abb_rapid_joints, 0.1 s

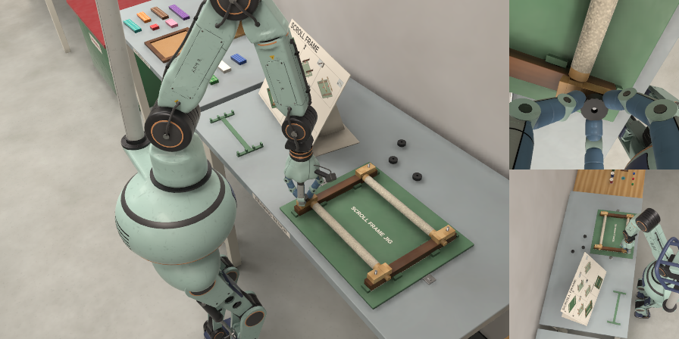R joints 38 22 141 13 14 139, 239 -192 63, 0 0 -100, -99 17 0, 20, tips 0 -18 146, 16 9 146, -15 9 146. Torso joints 314. Base. Camera -298 -1018 1047, 33 67 -66, 86 -51 -10
MoveAbsJ [37.8,22.3,140.8,13.3,13.6,139.1], vmax, fine, tool0;
g_MoveTo 19.8;
Set_thumb [0.0,-17.8,145.9];
Set_index [15.7,9.3,145.8];
Set_middle [-15.4,8.7,145.9];
Set_torso [314.2];
Set_base [0.0,0.0,0.0];

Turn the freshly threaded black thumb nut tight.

MoveAbsJ [37.8,22.3,140.8,13.2,13.6,140.5], vmax, fine, tool0;
g_MoveTo 5.4;
Set_thumb [0.0,-11.8,143.4];
Set_index [7.7,4.3,142.3];
Set_middle [-8.4,4.2,142.4];
Set_base [0.0,-0.1,0.0];
